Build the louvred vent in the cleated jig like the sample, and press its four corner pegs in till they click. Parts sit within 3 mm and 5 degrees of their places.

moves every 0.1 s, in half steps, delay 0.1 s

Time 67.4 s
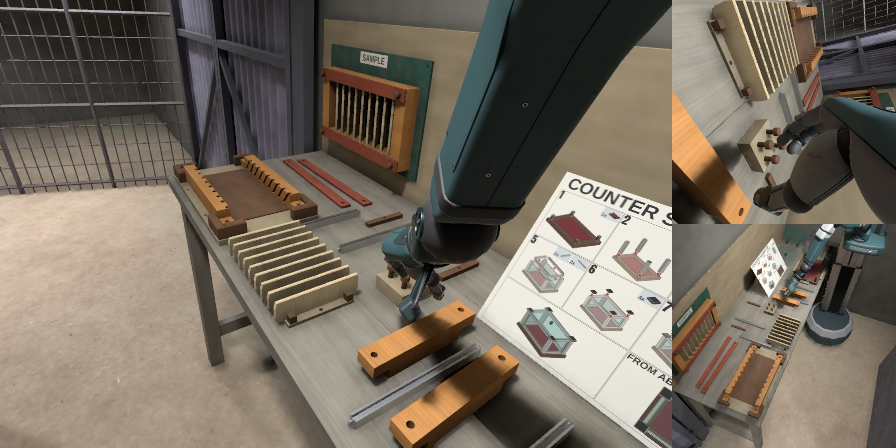C529 R537592366545585529445500584054t515512624i521581625m504581625e529472282

hold
hold
hold
hold
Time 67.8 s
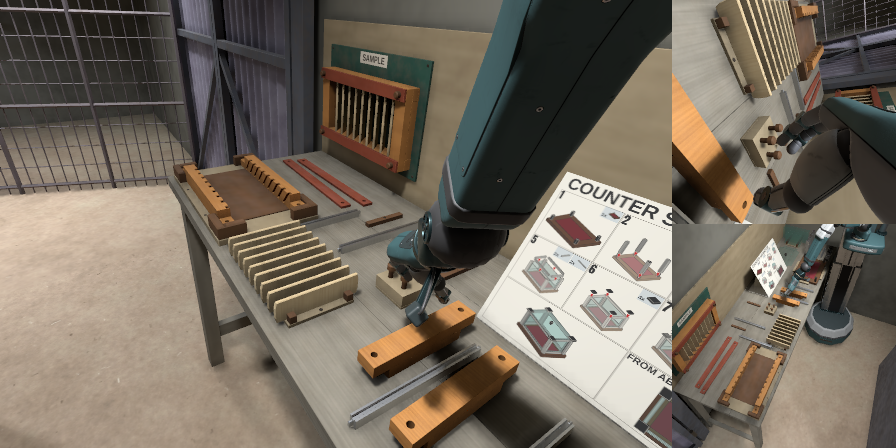C529 R538593365545584529445500584054t515512624i521581625m504581625e531472280

hold
hold
R501514497 B500500500
R503528493
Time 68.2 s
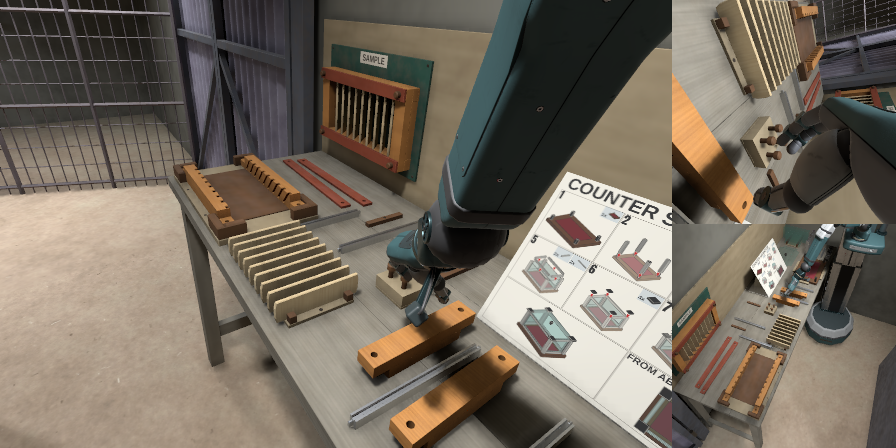C529 R538593365545584529445500584054t515512624i521581625m504581625e531472280

R504542491499502503500
R503548489
R502540492499502503500
R501528494
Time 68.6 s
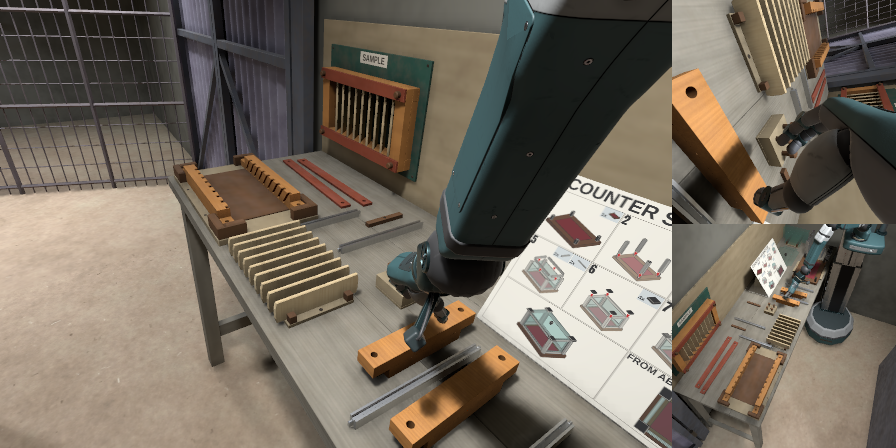C529 R538602363544585528446500584054t515512624i521581625m504581625e531477282

R501516494
R501506497500500500500
hold
hold
R499516498
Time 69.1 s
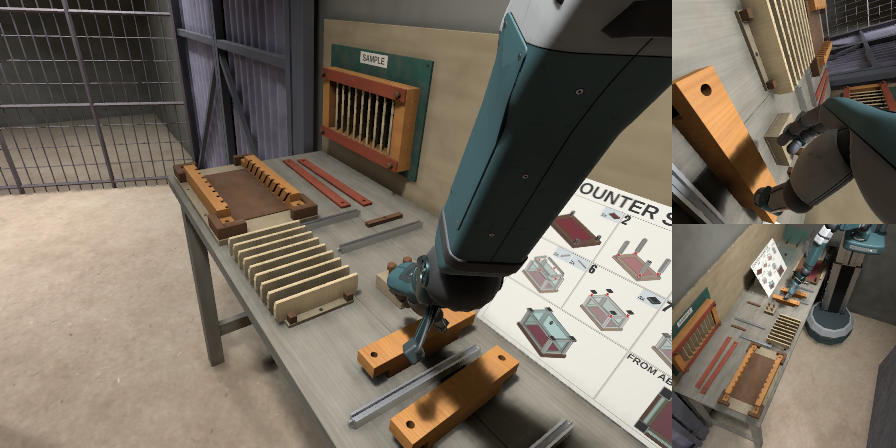C529 R539604362544585528447500585054t515512624i521581625m504581625e532481282

R499534498501498497500
R499552498
R500558500502498499500
R500550500
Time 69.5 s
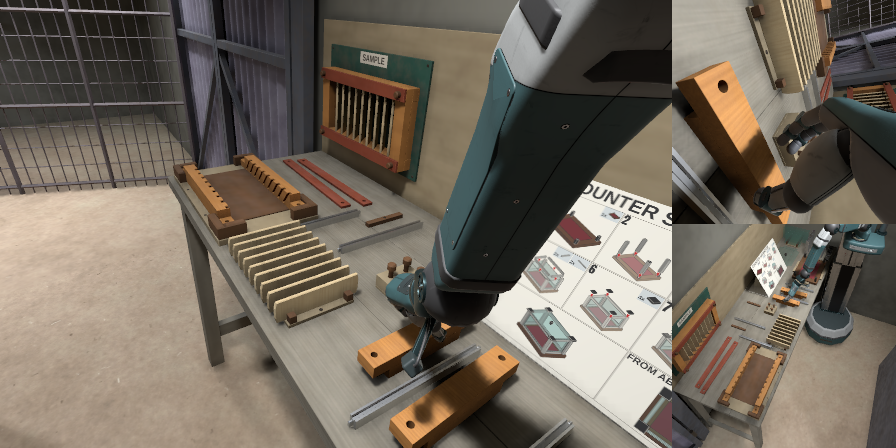C529 R538611362545585528446500584054t515512624i521581625m504581625e532486283

R499534498
R497518499
hold
R500500500
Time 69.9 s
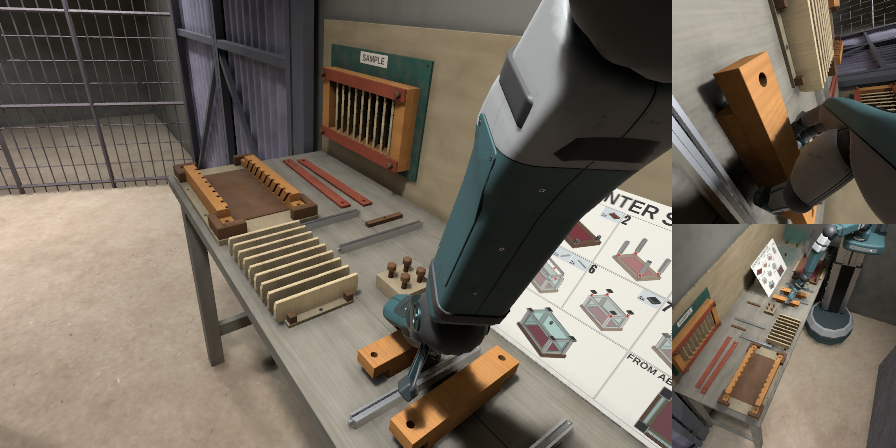C529 R538619362545585529446500584054t515512624i521581625m504581625e532494284

hold
Rt500505500i500495500m500495500
hold
Rt500505500i500495500m500495500
Rt500504500i500495500m500495500
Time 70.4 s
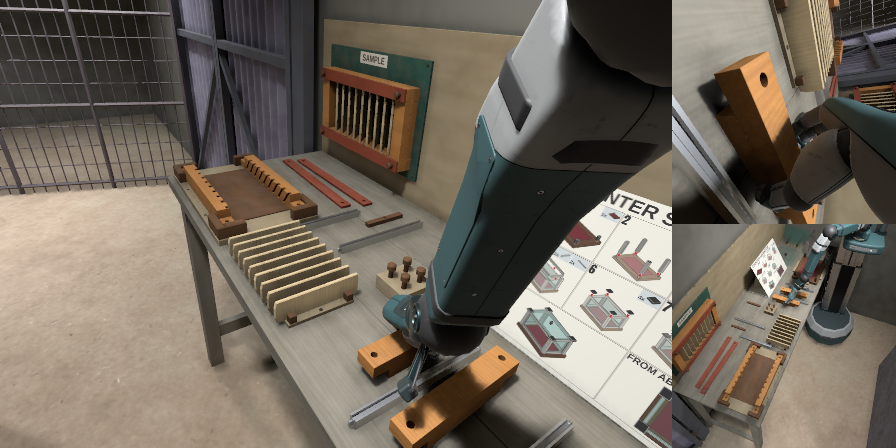C529 R538619362545585529446500584046t515516624i521577625m504577625e532494284

Rt500504500i500495500m500495500
Rt500504500i500495500m500495500
Rt500504500i500495500m500499500
Rt500504499i500497499m500499499
Rt501517496i499490497m500495498
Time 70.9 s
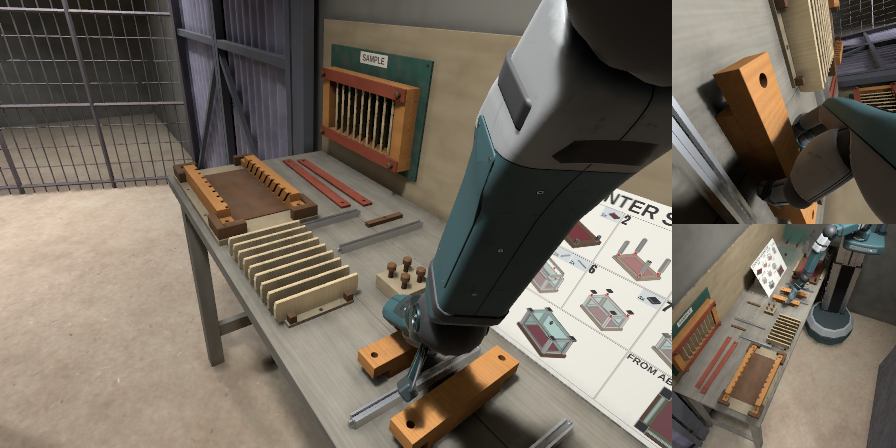C529 R538619362545585529446500584037t515519625i521572626m504572625e532494284

Rt502528492i499483495m500491497
R500496500t503530490i499481494m500490497
R500482500t503530490i500480494m501489497
R500462500t503530491
R500436500
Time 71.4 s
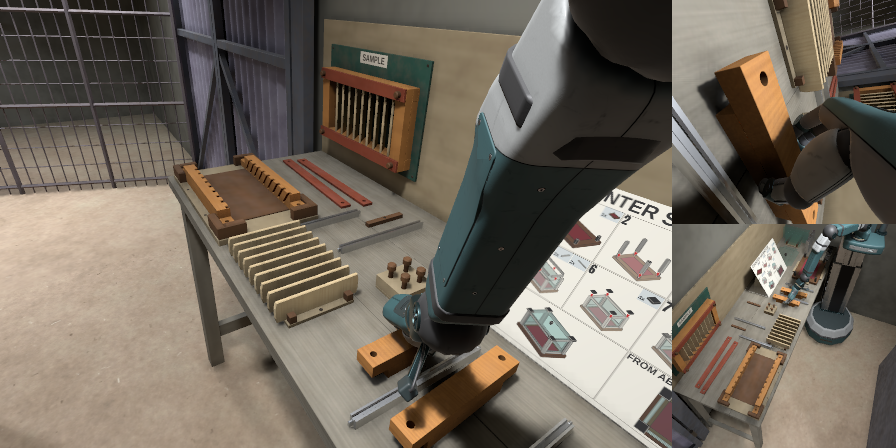C529 R538618362545585529446500584034t515522624i521571625m504572625e532493284

R500420500m500489497
R502414503500500500500
R504424507
R510454513500502500500
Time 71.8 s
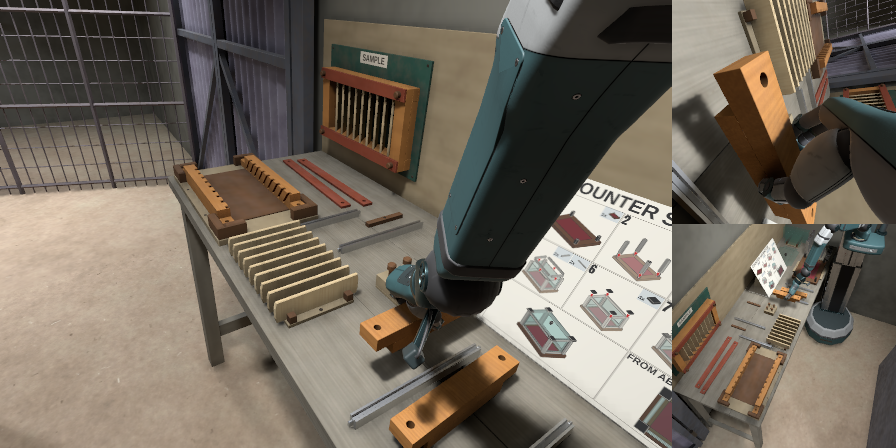C529 R538603362545584529446500584034t515522624i522571625m505571625e531479282

R512486516498502501500
R507500512498502501500
R503500505
hold
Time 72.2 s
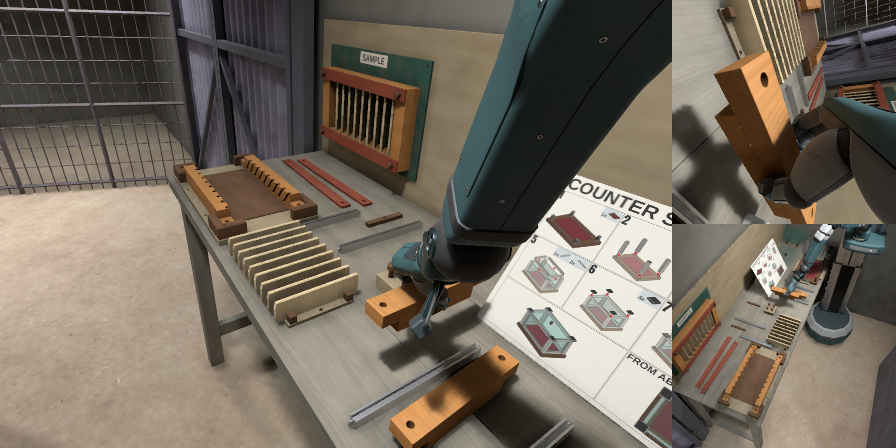C529 R540597365545585528447500585034t515522624i522571625m505571625e532476281

hold
hold
B504500500
B511500500
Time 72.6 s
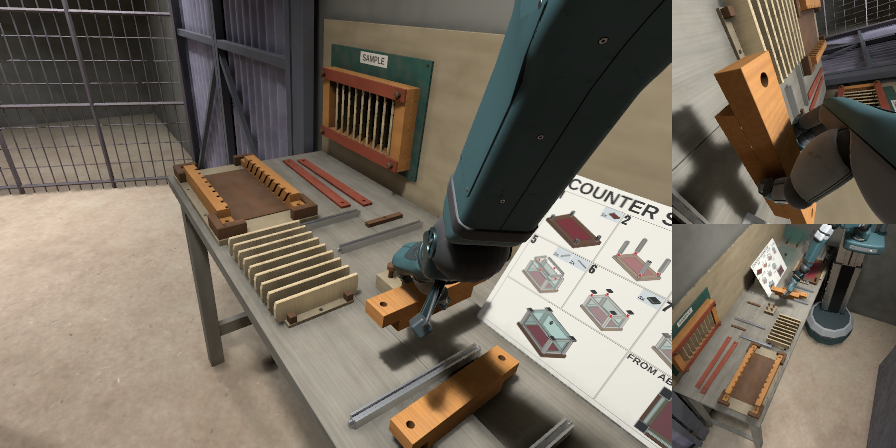C529 R540597365545585528447500585034t515522624i522571625m505571625e532476281

B520500500
B529500499
B536500499
B543500499
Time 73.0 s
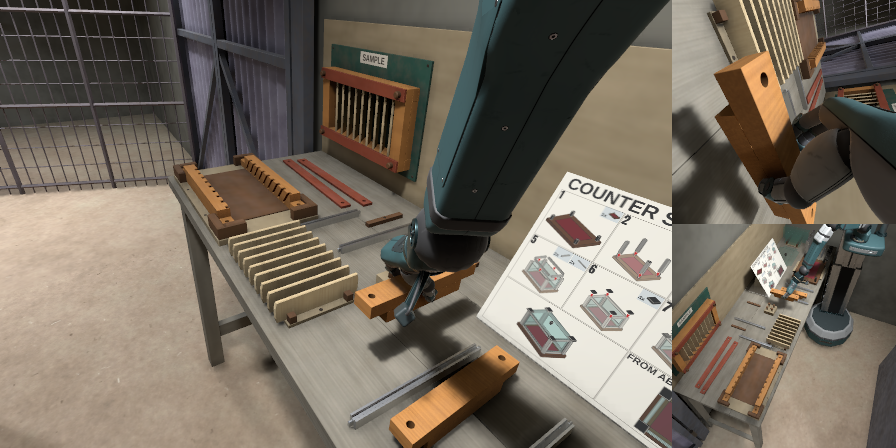C529 R535597371545585528447500585034t515522624i522571625m505571625e527476287

B549500500
B556500500
B561500500
B565500499
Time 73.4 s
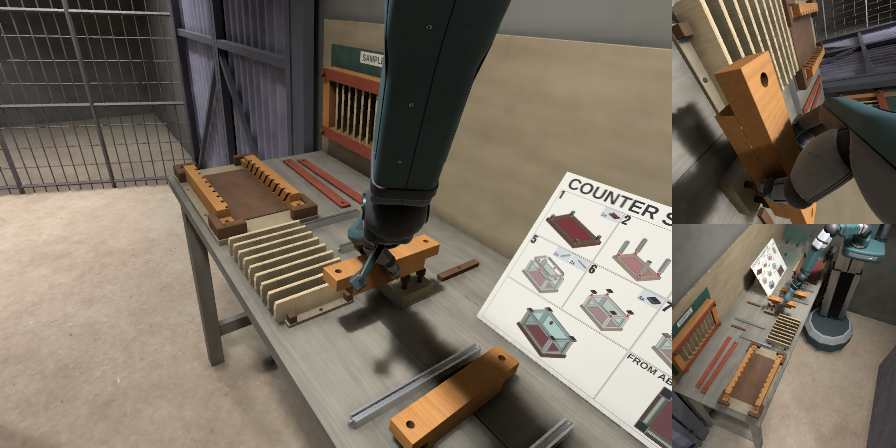C529 R522597386545585528447500585034t515522624i522571625m505571625e514476302

B568500499
B571500500
B573500500
B573500500
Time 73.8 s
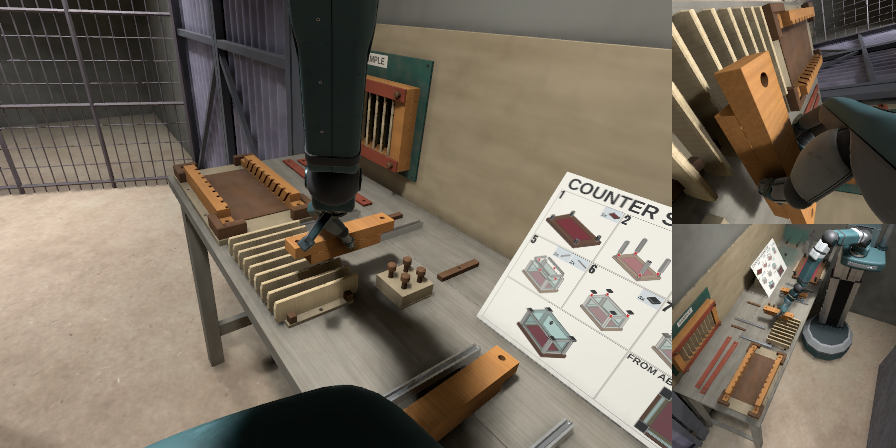C529 R504597408545585528447500585034t515522624i522571625m505571625e496476324

B572500500
B571500500
B569500500
B565500500
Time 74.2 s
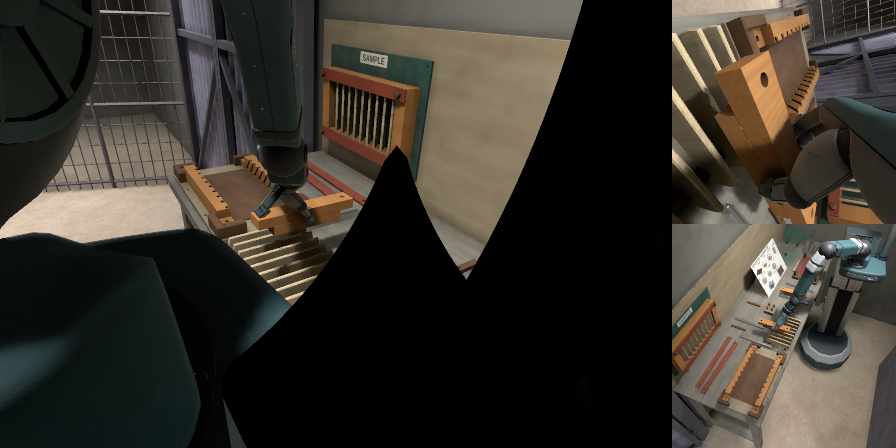C529 R484597432545585528447500585034t515522624i522571625m505571625e476476348

B561500500
B556500500
B550500500
B543500500
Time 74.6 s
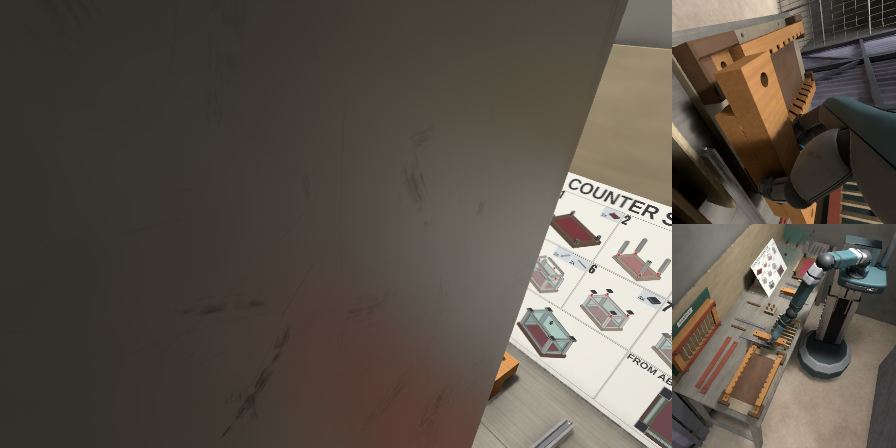C529 R467597452545585528447500585034t515522624i522571625m505571625e460476368

B536500500
B528500500
B521500500
B512500500
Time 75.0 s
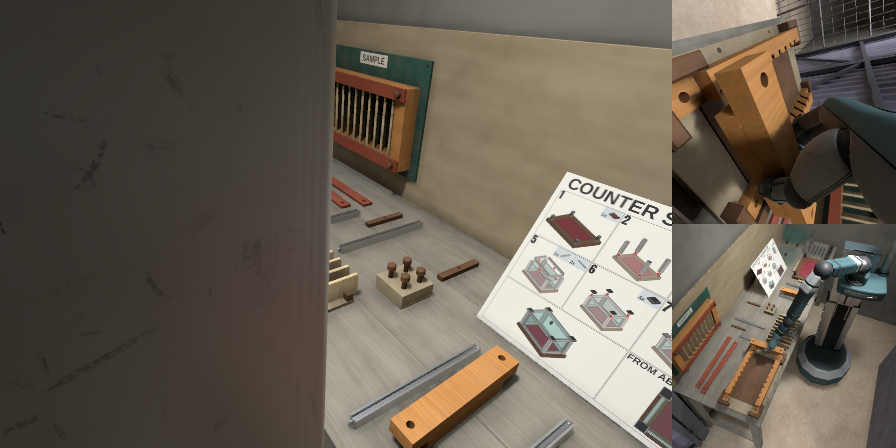C529 R457597464545585528447500585034t515522624i522571625m505571625e449476380

Rt504530490i498480494
hold
hold
hold
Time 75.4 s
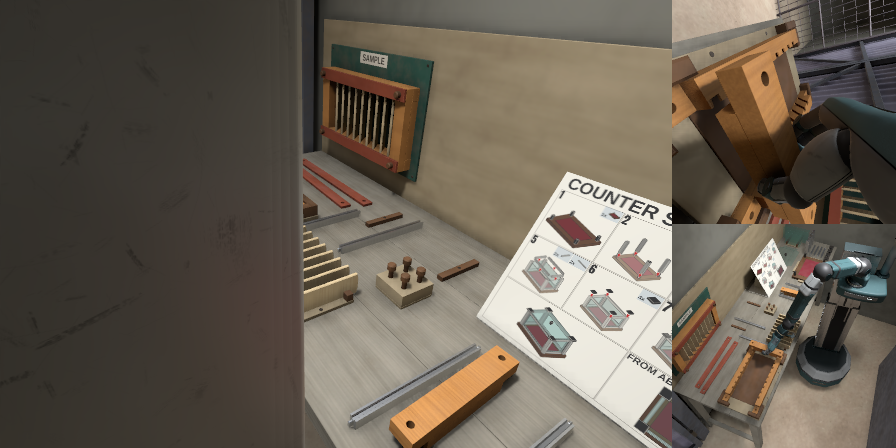C529 R456597467545585528447500585034t516522624i521571625m504571625e448476383

hold
hold
hold
R507506493501498497500
